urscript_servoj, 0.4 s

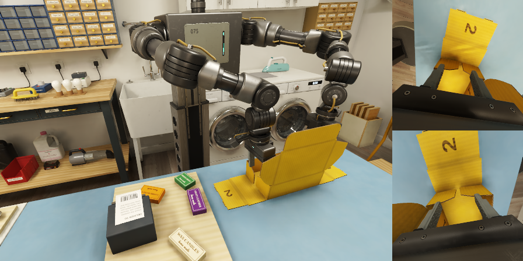R joints 83 3 -110 76 -64 -2 81, 529 -26 839, 2 7 -100, -99 12 -1, 76. L joints 81 31 -99 84 -70 0 46, 551 223 870, -2 -14 -99, 99 -12 0, 60. Torso joints 783. Base. Camera 963 -462 1304, -81 37 -45, 44 90 -5
servoj([1.4433, 0.0442, -1.9246, 1.3313, -1.1181, -0.0404, 1.4202]) # right
rq_move(79) # right
servoj([1.4180, 0.5414, -1.7330, 1.4739, -1.2185, -0.0059, 0.8006]) # left
rq_move(115) # left
set_torso([0.783])
set_base([0.000, 0.000, 0.0000])

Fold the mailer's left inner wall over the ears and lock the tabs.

servoj([1.4277, 0.0390, -1.9345, 1.2905, -1.1071, -0.0182, 1.3899]) # right
rq_move(78) # right
servoj([1.4233, 0.6187, -1.8289, 1.3245, -1.1730, 0.0048, 0.5631]) # left
set_torso([0.781])
set_base([0.000, 0.000, -0.0005])
